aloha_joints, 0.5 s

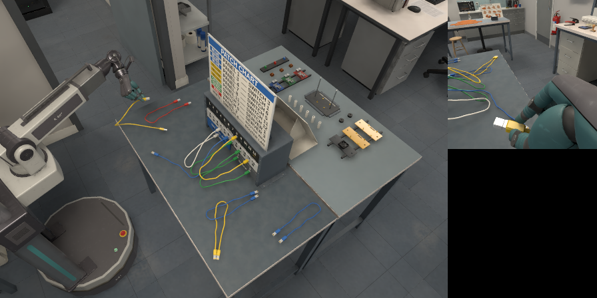R joints -6 97 106 -53 -109 150, 622 -118 254, 39 -52 -76, -80 -60 0, 0, tips 17 41 122, 18 64 123, 7 33 70, -8 28 64, -17 31 56. Torso joints 704. Base. Camera 26 -1199 1400, 44 40 -80, 67 -74 0
[-0.105, 1.695, 0.106, -0.920, -1.905, 2.626, 0.00, 0.017, 0.041, 0.122, 0.018, 0.064, 0.123, 0.007, 0.033, 0.070, -0.008, 0.028, 0.064, -0.017, 0.031, 0.056, 0.704, 0.000, 0.000, 0.000]

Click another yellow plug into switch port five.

[-0.100, 1.888, 0.109, -1.057, -1.846, 2.433, 0.00, 0.020, 0.070, 0.106, 0.021, 0.034, 0.112, 0.007, 0.032, 0.071, -0.008, 0.028, 0.064, -0.017, 0.031, 0.057, 0.704, 0.000, 0.000, 0.000]
